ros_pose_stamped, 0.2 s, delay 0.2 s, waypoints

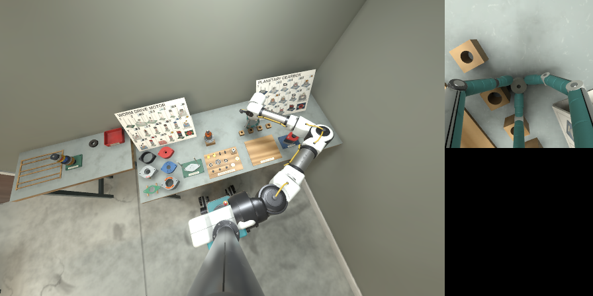R 551 -402 14, 0 0 -100, 49 -87 0, 21, tips 0 -17 199, 15 8 200, -15 9 199. Base. Camera 88 -28 1009, 34 -11 -93, -33 -94 0
pose: {position: {x: 0.5508, y: -0.4021, z: 0.0138}, orientation: {x: 0.967, y: 0.256, z: -0.001, w: 0.000}}
gripper: {position: 0.0213}
thumb: {thumb_x: 0.0000, thumb_y: -0.0169, thumb_z: 0.1992}
index: {index_x: 0.0146, index_y: 0.0080, index_z: 0.1997}
middle: {middle_x: -0.0151, middle_y: 0.0090, middle_z: 0.1992}
base: {forward: 0.0000, left: 0.0000, turn_left: 0.000}

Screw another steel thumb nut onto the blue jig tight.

pose: {position: {x: 0.5508, y: -0.4021, z: 0.0238}, orientation: {x: 0.967, y: 0.255, z: -0.001, w: 0.000}}
gripper: {position: 0.0062}
thumb: {thumb_x: 0.0000, thumb_y: -0.0076, thumb_z: 0.1963}
index: {index_x: 0.0009, index_y: 0.0010, index_z: 0.1946}
middle: {middle_x: -0.0029, middle_y: 0.0016, middle_z: 0.1948}
base: {forward: -0.0001, left: 0.0004, turn_left: 0.000}
